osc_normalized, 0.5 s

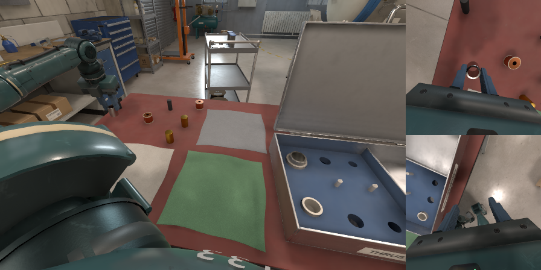R 358 -257 170, 17 -6 -98, -35 -94 -1, 68. L 257 694 91, 12 12 -99, 68 -74 -1, 31. Base. Head 43 40. Camera 91 58 415, 56 52 -64, 68 -73 0

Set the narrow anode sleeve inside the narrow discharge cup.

[0.000, 0.000, 0.000, 0.000, 0.000, 0.000, -0.23, 0.177, -0.485, 0.173, 0.006, -0.004, -0.170, 0.51, 0.000, 0.000, 0.000, 0.000, 0.000]
